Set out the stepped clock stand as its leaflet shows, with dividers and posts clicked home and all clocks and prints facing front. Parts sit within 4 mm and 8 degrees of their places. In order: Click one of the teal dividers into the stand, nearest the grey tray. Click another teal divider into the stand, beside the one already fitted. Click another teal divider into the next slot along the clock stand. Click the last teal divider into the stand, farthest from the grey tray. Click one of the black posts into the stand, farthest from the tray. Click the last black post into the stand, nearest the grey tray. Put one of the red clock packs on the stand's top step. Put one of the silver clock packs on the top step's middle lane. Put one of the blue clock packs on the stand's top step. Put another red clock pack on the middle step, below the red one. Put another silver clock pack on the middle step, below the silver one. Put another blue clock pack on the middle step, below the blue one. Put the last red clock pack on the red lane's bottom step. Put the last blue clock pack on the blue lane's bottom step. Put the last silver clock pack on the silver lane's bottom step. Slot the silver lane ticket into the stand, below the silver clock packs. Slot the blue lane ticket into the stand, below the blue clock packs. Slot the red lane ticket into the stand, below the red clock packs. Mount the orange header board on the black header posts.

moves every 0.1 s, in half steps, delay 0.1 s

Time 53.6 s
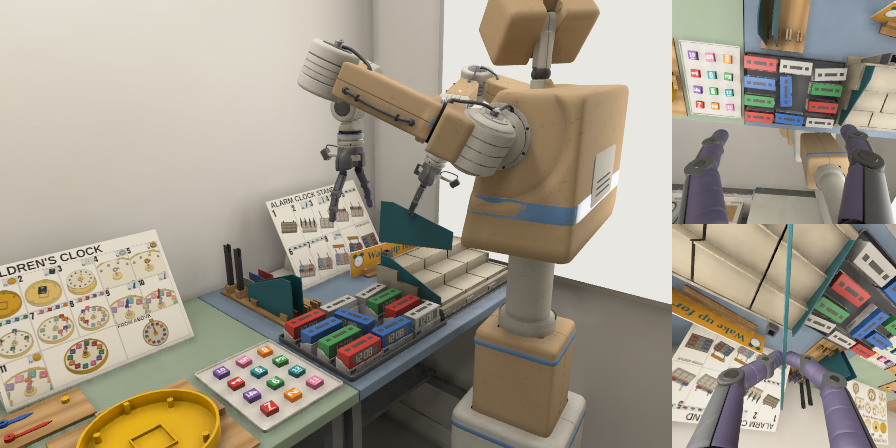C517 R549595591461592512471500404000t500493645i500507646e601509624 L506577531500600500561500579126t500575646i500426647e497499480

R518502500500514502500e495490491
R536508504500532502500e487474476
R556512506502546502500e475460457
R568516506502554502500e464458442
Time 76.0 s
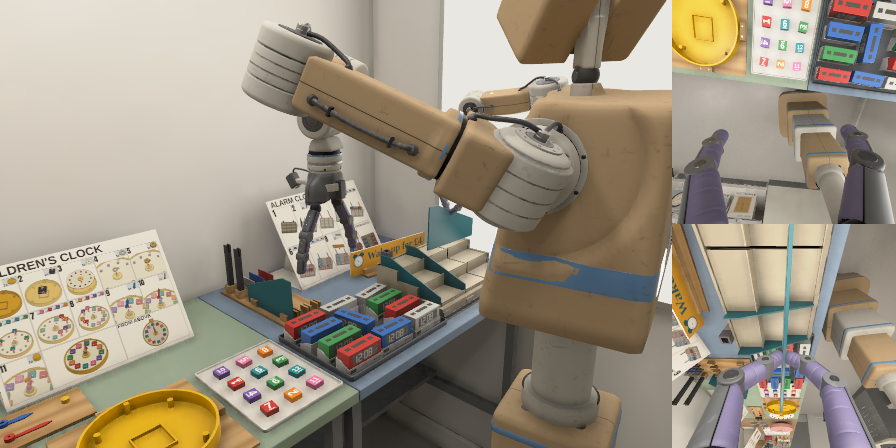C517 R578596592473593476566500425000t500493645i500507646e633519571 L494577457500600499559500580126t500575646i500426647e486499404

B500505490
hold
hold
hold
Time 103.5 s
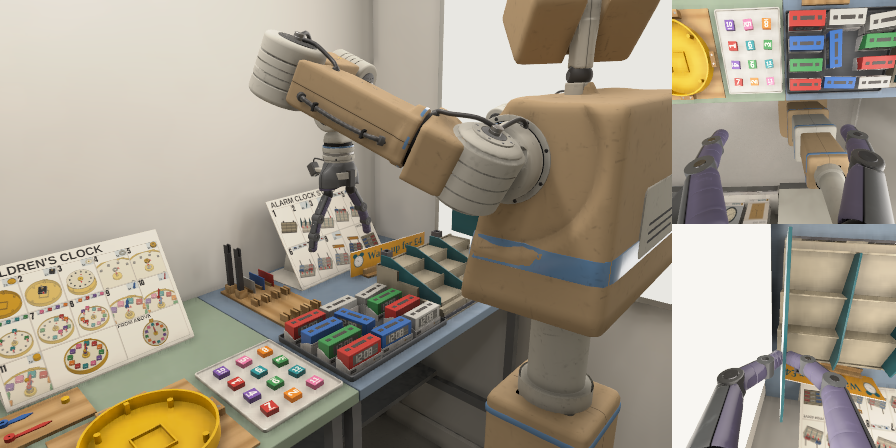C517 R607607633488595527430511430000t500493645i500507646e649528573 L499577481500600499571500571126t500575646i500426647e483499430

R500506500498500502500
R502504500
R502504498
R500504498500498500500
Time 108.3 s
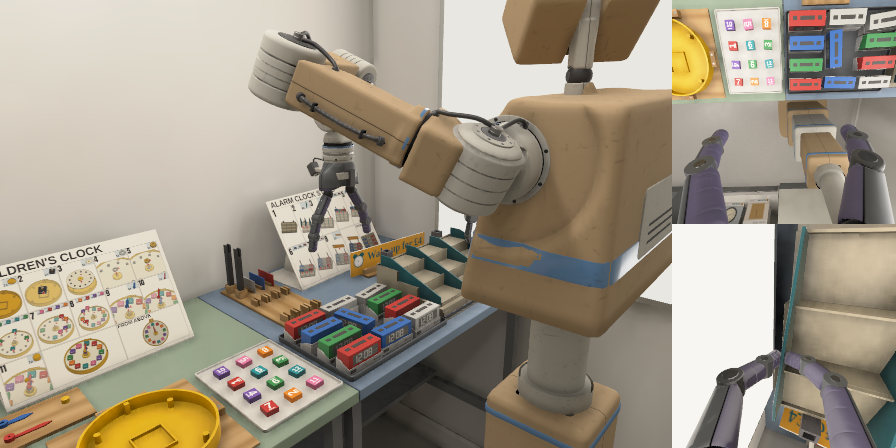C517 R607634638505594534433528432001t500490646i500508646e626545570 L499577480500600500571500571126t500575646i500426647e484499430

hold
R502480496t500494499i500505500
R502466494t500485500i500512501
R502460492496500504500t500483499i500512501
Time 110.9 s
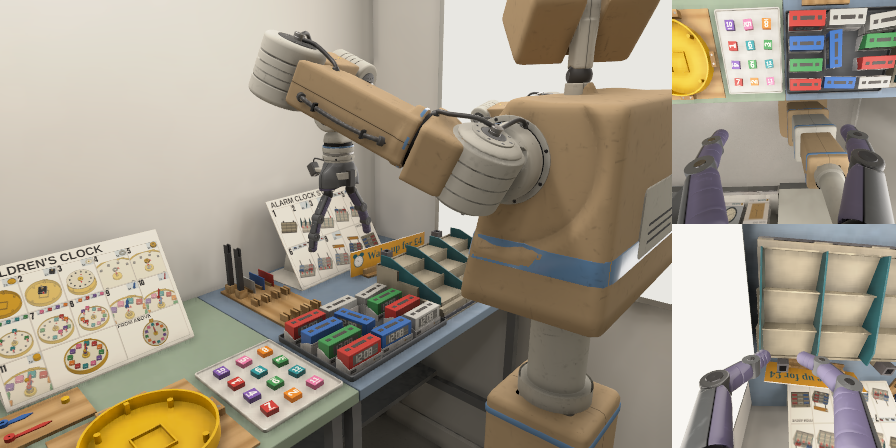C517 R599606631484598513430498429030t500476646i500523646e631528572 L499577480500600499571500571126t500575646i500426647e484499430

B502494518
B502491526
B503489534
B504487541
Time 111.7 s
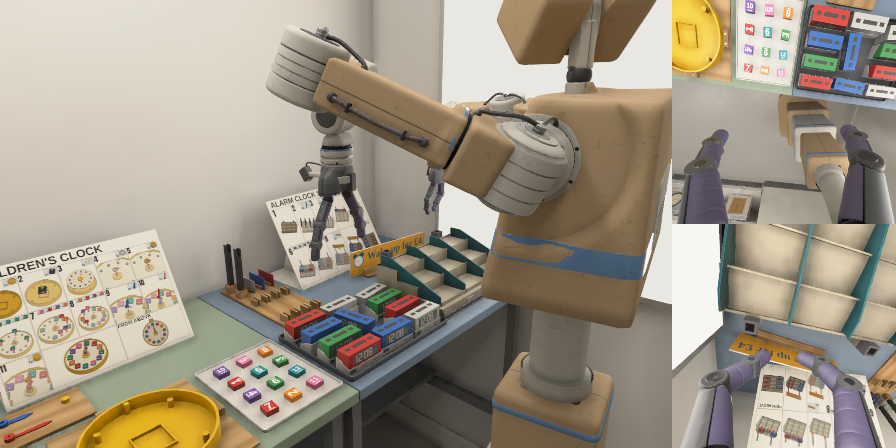C517 R568606636482598509445498417030t500476646i500523646e611528585 L499577470500600500556500583126t500575646i500426647e493499418

B507477571
B508476576
B508476577
B508475579
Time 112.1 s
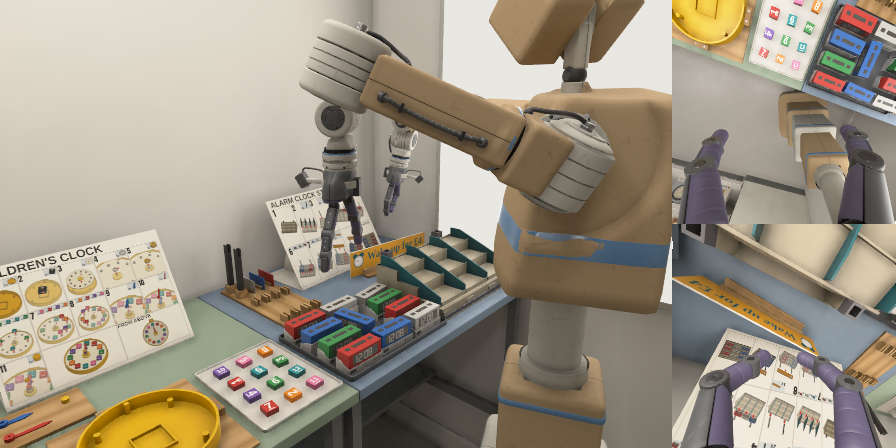C517 R533606635480598505464498407030t500476646i500523646e585528594 L501577458500600500537500593126t500575646i500426647e506499406

B509473583
B509473582
B509474582
B509474582
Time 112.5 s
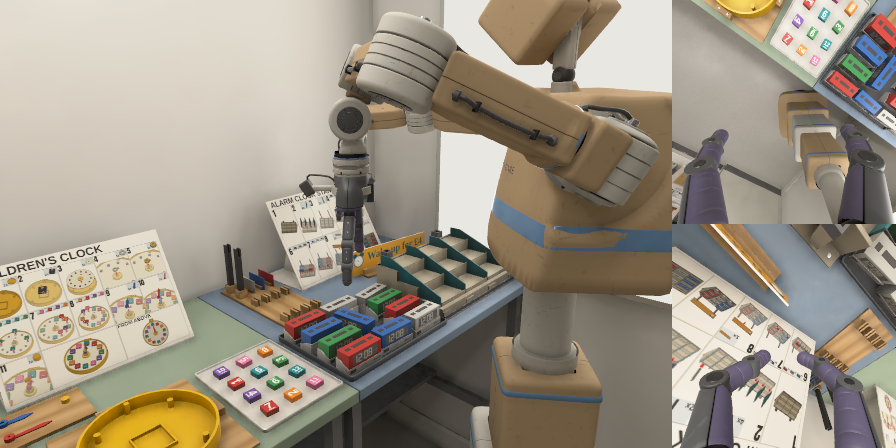C517 R494606625480598500488498401030t500476646i500523646e554528598 L505577445500600500513500599126t500575646i500426647e523499396

B509474582
B509474582
B508475578
B507476574
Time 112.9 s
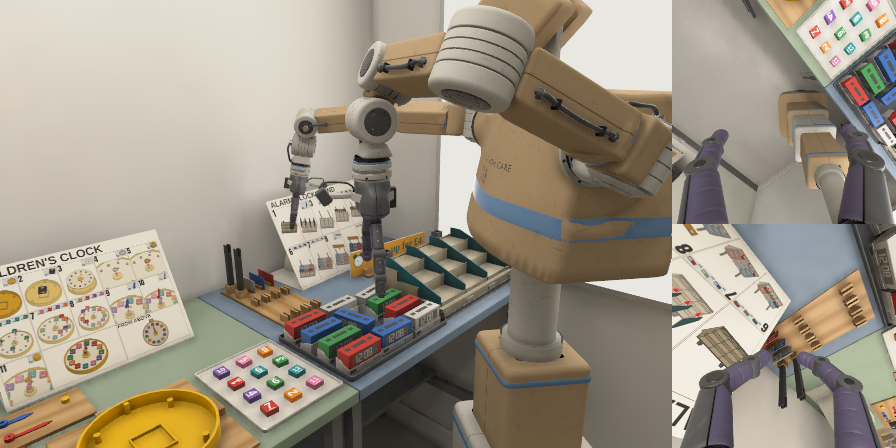C517 R458606605480598495512498401030t500476646i500523646e523528594 L513577434500600500489500599126t500575646i500426647e543499390

B507478570
B507480565
B506480561
B505482555
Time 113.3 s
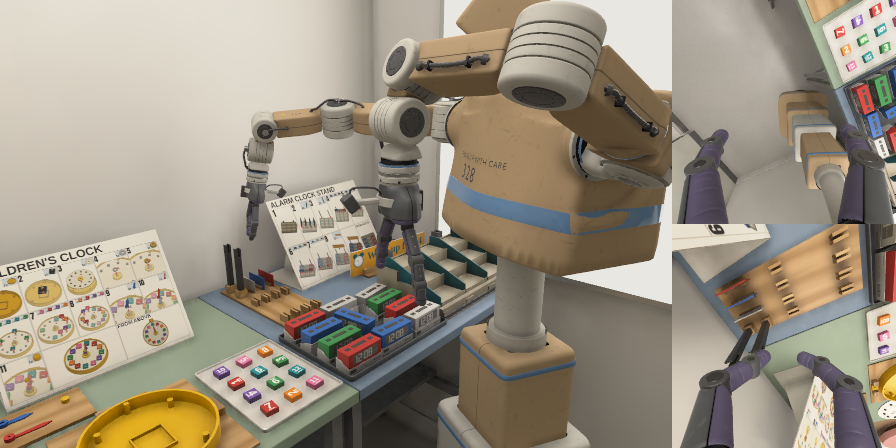C517 R432606582482598491533498406030t500476646i500523646e498528584 L523577426500600500468500595126t500575646i500426647e561499389

B505485548
B504487542
B503489533
B503491526
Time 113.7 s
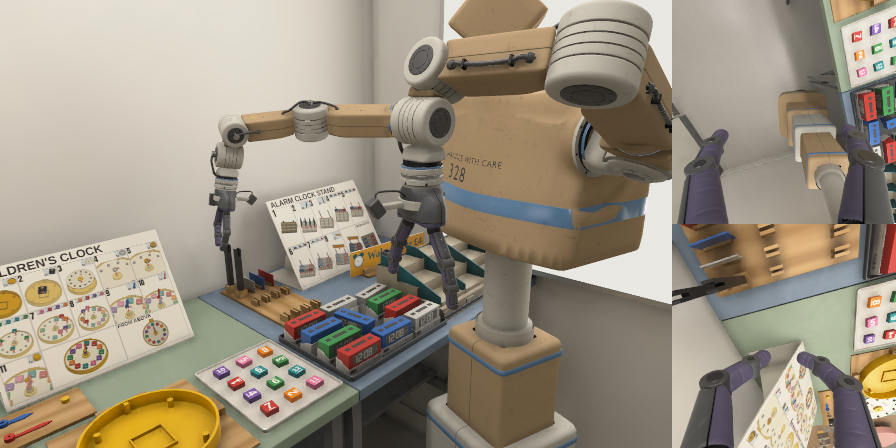C517 R415606560484598488548498412030t500476646i500523646e480528573 L530577421500600500453500588126t500575646i500426647e575499392

B502493520
B501496512
hold
hold
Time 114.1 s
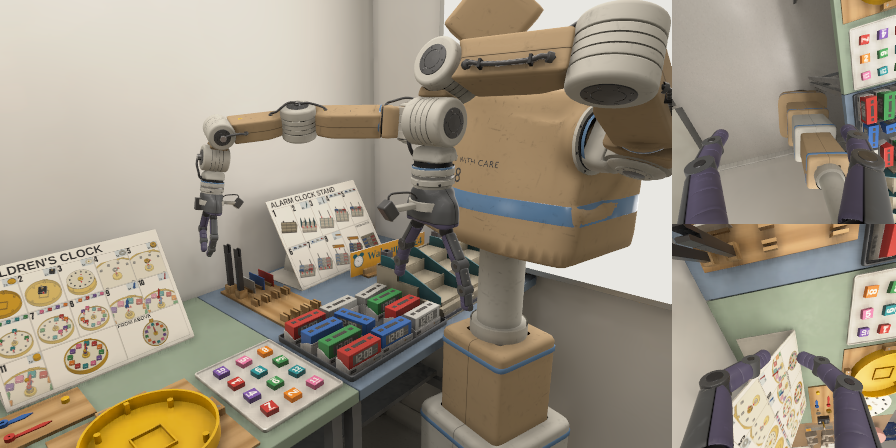C517 R411606553484598488552498415030t500476646i500523646e476528570 L533577420500600500448500586126t500575646i500426647e578499393

R519498509504484499500
R530502521505468497500
R541504531509454494500
R547506537512442491500
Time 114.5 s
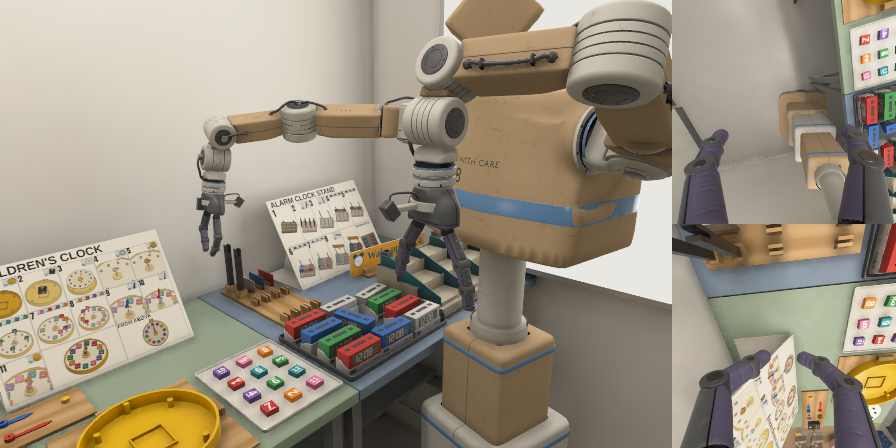C517 R414607556488599488565499424030t500476646i500523646e476527574 L533577420500600500448500586126t500575646i500426647e578499393

R549506543512436491500
R544504542512436491500
R538504548515436494500
R532504550515436496500
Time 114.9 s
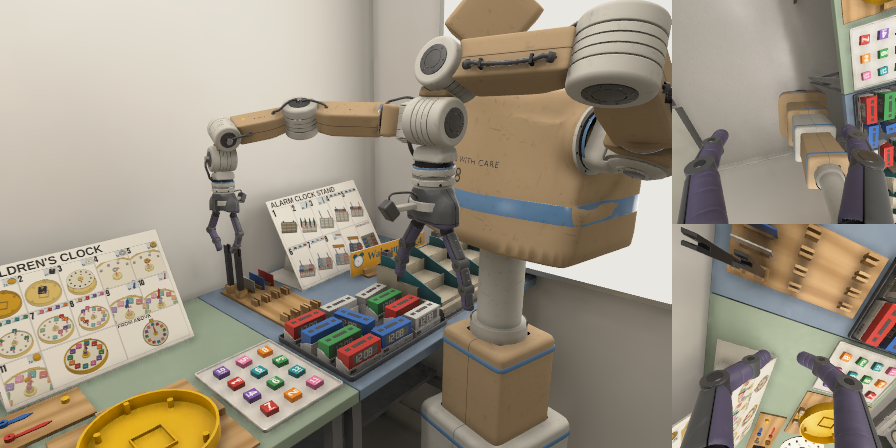C517 R423609565498600494593499462030t500476646i500523646e477525578 L533577420500600500448500586126t500575646i500426647e578499393

R527504555516436498500
R519502555516438500500
R511500551515438502500
R505500548516436504500
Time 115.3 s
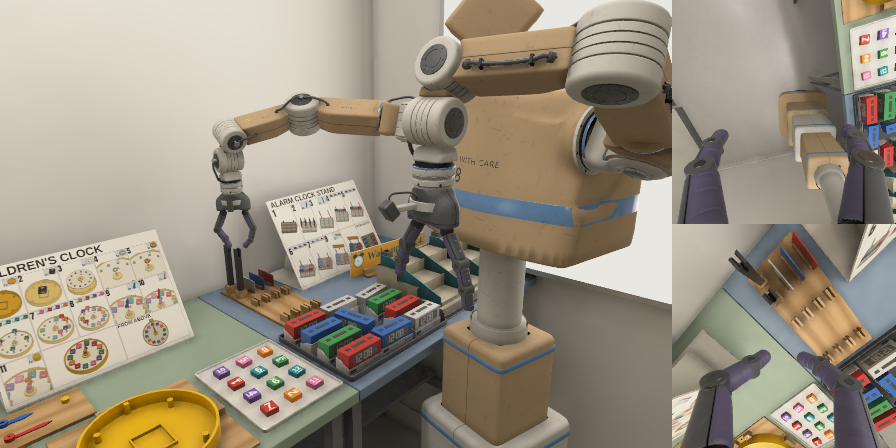C517 R427610576500600504600500504030t500476646i500523646e478524583 L533577420500600500448500586126t500575646i500426647e578499393

R498500546514436507500
R495498543514438507500e510508530
R495498535512442507500e509508527
R496502526510452506500e508506521
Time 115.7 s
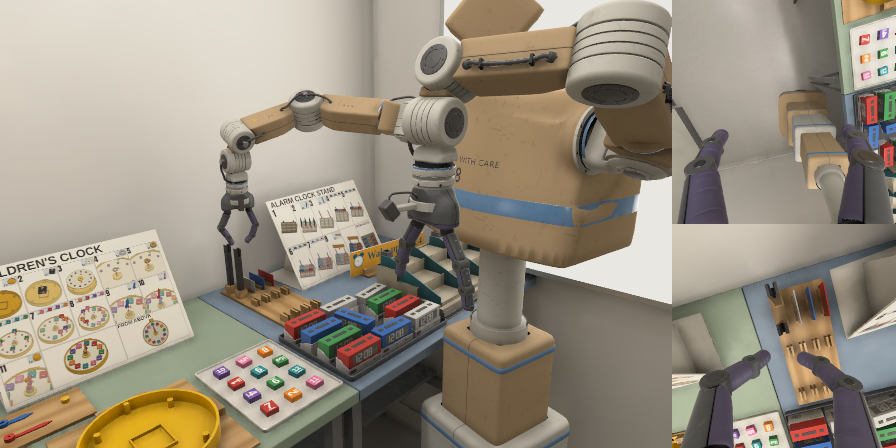C517 R425611587492599513587501549030t500476646i500523646e481523590 L533577420500600500448500586126t500575646i500426647e578499393

R496506518507470504500e503514510
R498512515503488503500
R502508508501496502500
hold
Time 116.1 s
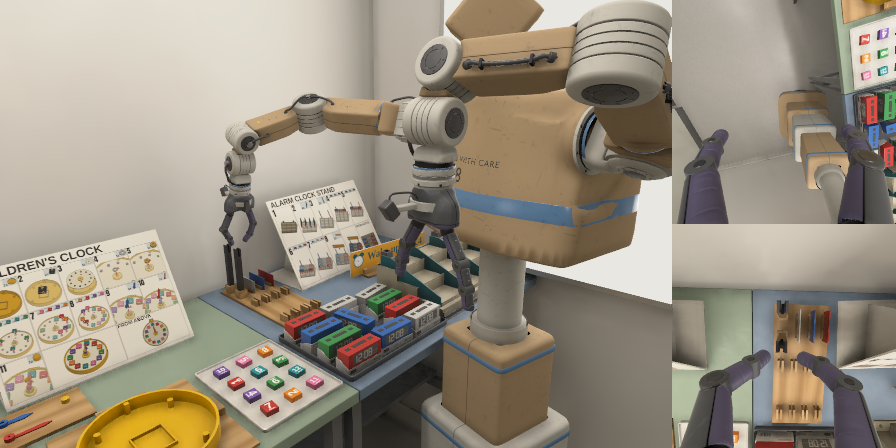C517 R424614592485598515572500569030t500476646i500523646e483525595 L533577420500600500448500586126t500575646i500426647e578499393

R504496499
hold
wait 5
R501496498
R499496496
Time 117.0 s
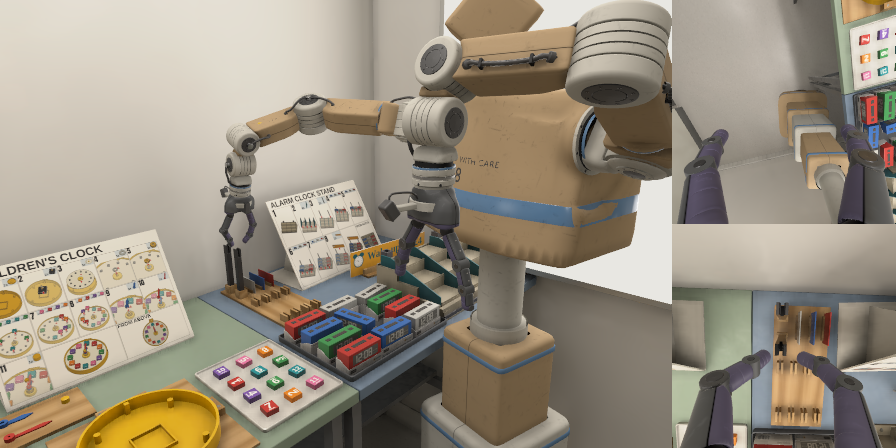C517 R423614592485598515572500570030t500476646i500523646e482525595 L533577420500600500448500586126t500575646i500426647e578499393

hold
hold
hold
R501508502
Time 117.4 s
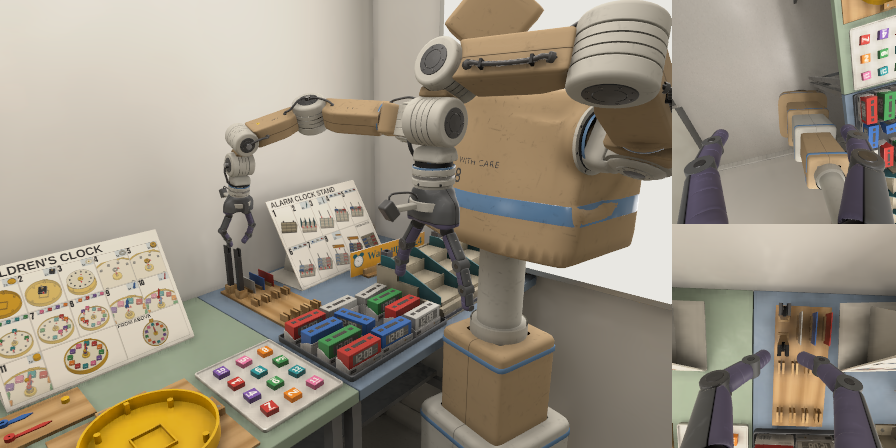C517 R423614591485598515572500570030t500476646i500523646e482525594 L533577420500600500448500586126t500575646i500426647e578499393

R497522503
R496530501
R502534499
R504532499
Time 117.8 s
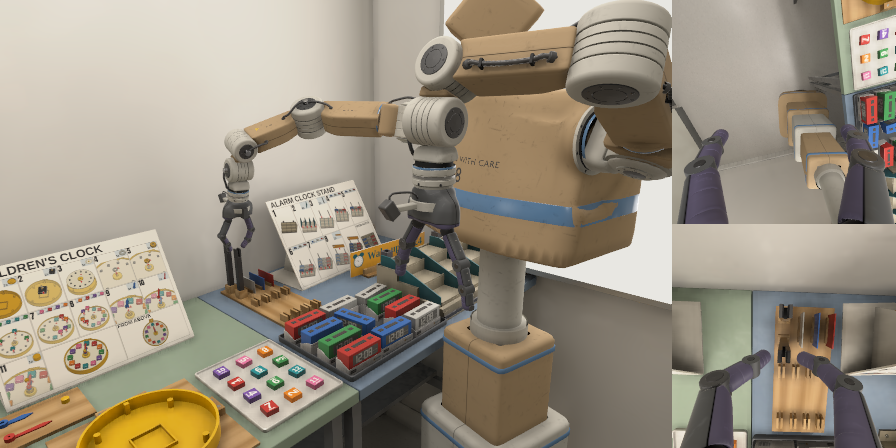C517 R421620592485598515572500570030t500476646i500523646e481529591 L533577420500600500448500586126t500575646i500426647e578499393

R504532499
R504532499
R506532498
R504530499
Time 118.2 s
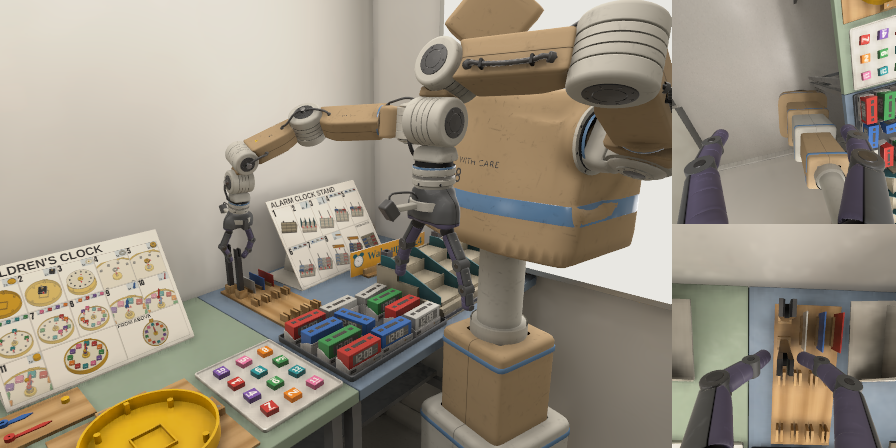C517 R422627592485598515572500570030t500476646i500523646e480532590 L533577420500600500448500586126t500575646i500426647e578499393

R504524499
R504510499
hold
hold
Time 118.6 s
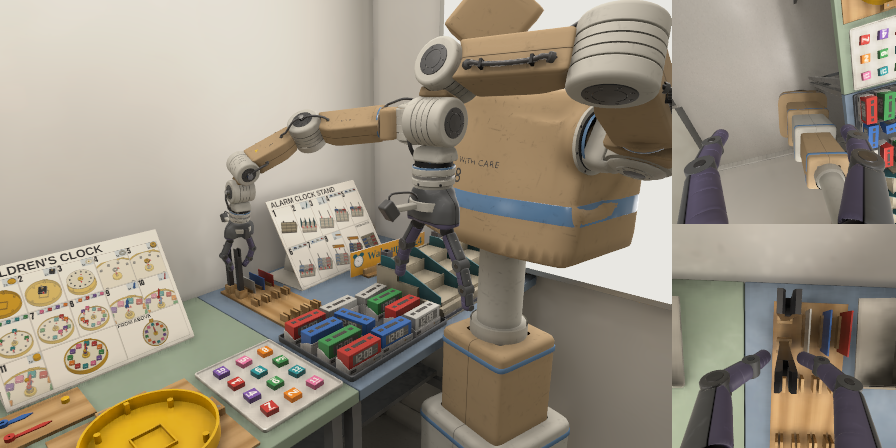C517 R422632592485598515572500570030t500476646i500523646e480536588 L533577420500600500448500586126t500575646i500426647e578499393

hold
hold
Rt500505500i500495500
R504496499502500499500
Rt500505500
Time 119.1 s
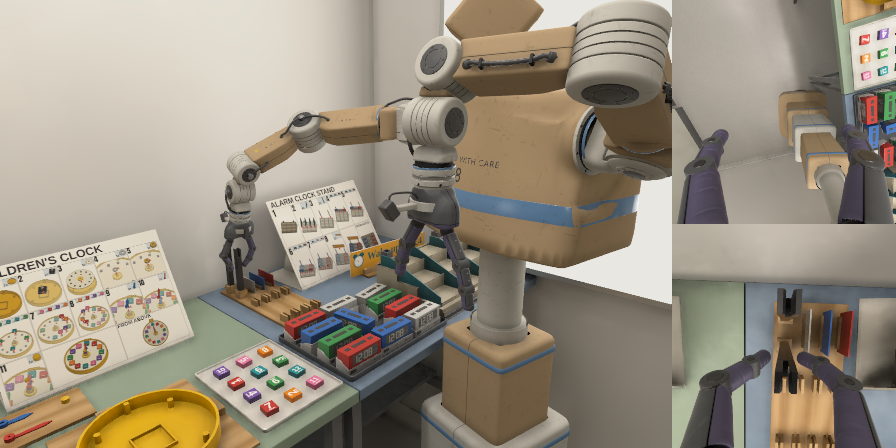C517 R421632592485598515572500569026t500479646i500521647e479536588 L533577420500600500448500586126t500575646i500426647e578499393

R506496500t500505500i500495500
R506496500t500505500i500495500
Rt500505500i500495500
R504496499t500505500i500495500
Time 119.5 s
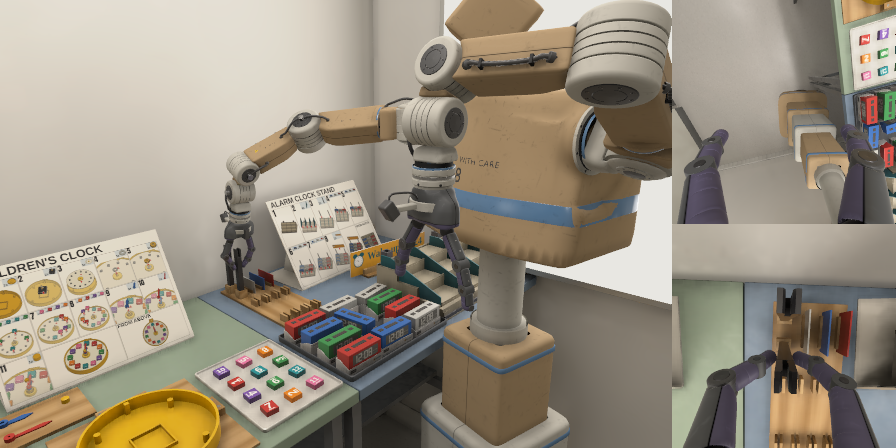C517 R422632592485598516572499570016t500484646i500516647e480536588 L533577420500600500448500586126t500575646i500426647e578499393

Rt500504499i500494498
Rt500511495i500482492
Rt500518490i500472484
Rt500520489i500470483
Rt500520490i500469484
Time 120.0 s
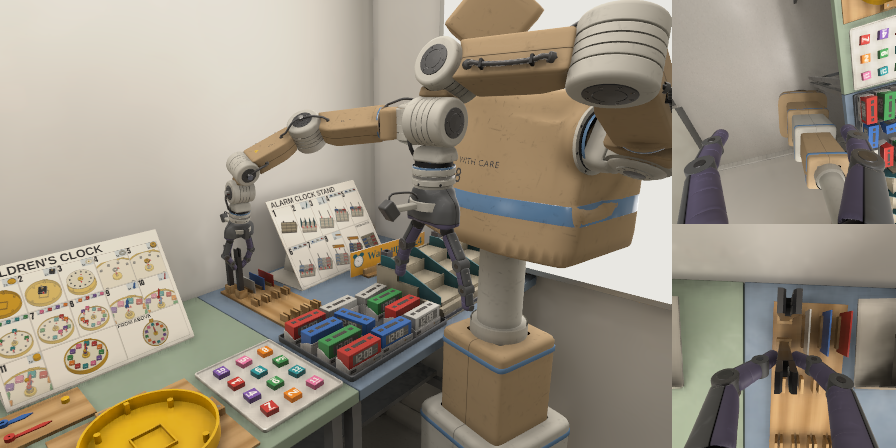C517 R422633592485598516572499570010t500487645i500514646e479536588 L533577420500600500448500586126t500575646i500426647e578499393

Ri500470484
hold
hold
R504484499
R504470499
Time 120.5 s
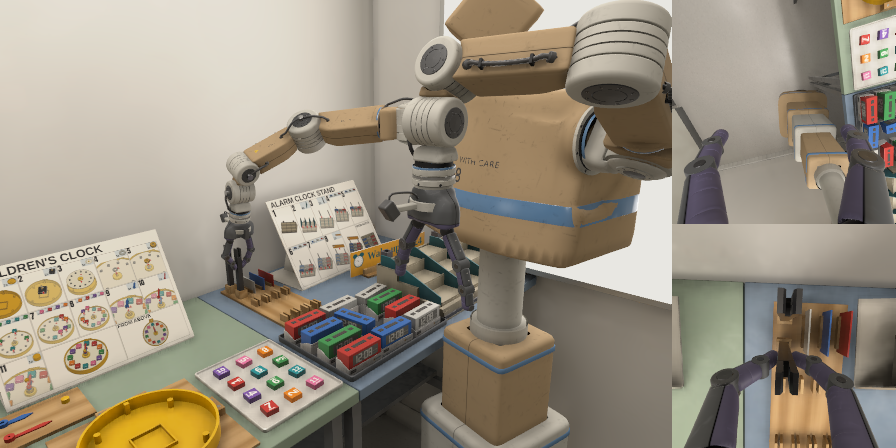C517 R422632592485598516572499570010t500487645i500514646e479536588 L533577420500600500448500586126t500575646i500426647e578499393

R506456498
R506446498
R504428501
R506410498
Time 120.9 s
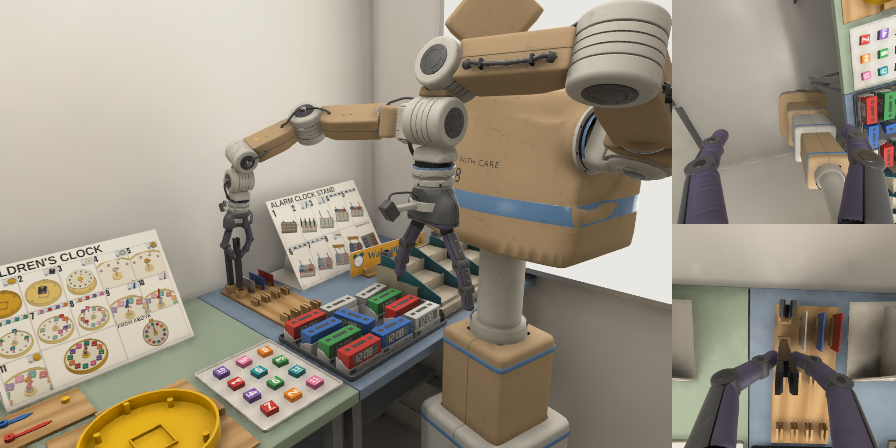C517 R421620592485598516572500570010t500487645i500514646e481529592 L533577420501600500448500586126t500575646i500426647e578499393

R510402491500504500500
R518410483500512500500
R534434458499526498500
R550462437499538496500
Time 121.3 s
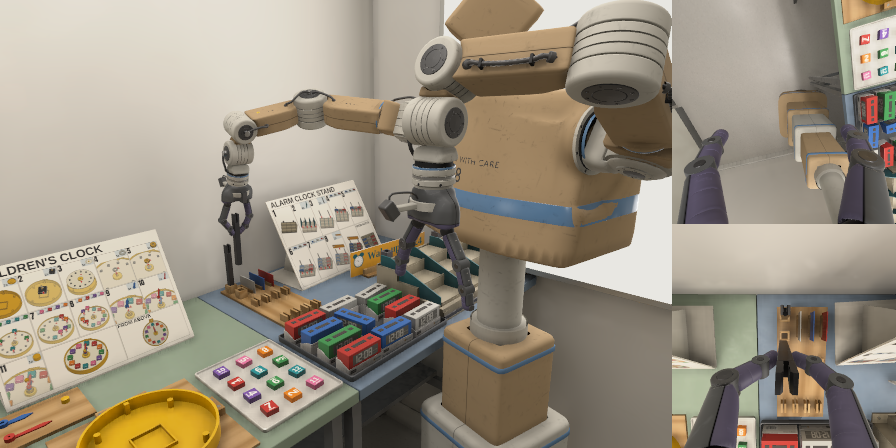C517 R425603587486598516578501562010t500487645i500514646e483520594 L533577420501600500448500586126t500575646i500426647e578499393

R549482435501538496500e489480466
R545486443501534496500e490474463
R534490458499526498500e492478469
R525492471499518498500
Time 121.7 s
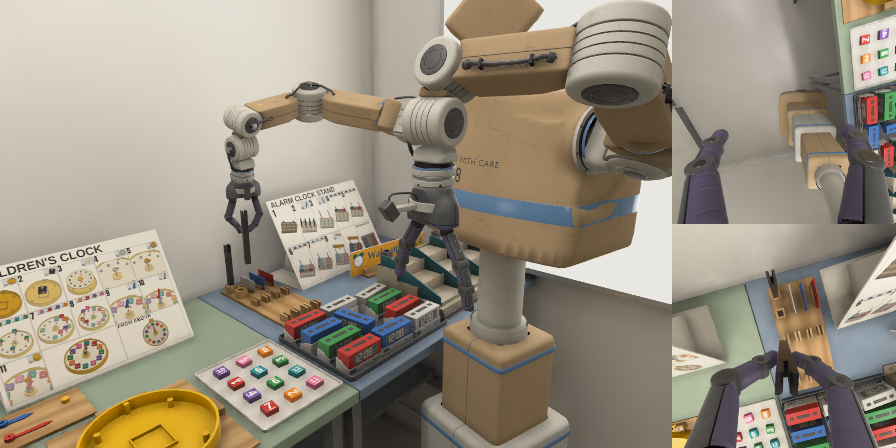C517 R433600576492598519590499543010t500487645i500514646e482517590 L533577420501600500448500586126t500575646i500426647e578499393

R516494483
hold
hold
hold
B500500499
